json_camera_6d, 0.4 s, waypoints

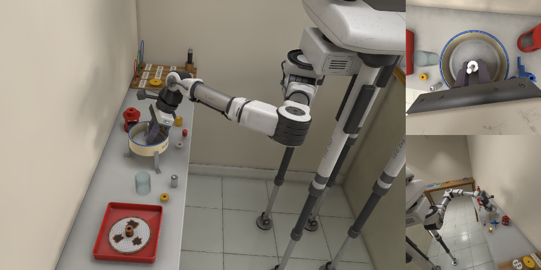R -181 5 1093, -48 75 45, -30 -63 72, 20. Camera 801, 7 -77 -63
{"arm": {"position": [-0.181, 0.005, 1.093], "rotation": [-0.821, -0.209, -0.531, -0.305, -0.626, 0.718], "gripper": 0.020}}

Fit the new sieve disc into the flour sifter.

{"arm": {"position": [-0.180, 0.004, 1.093], "rotation": [-0.823, -0.210, -0.528, -0.301, -0.627, 0.719], "gripper": 0.040}}
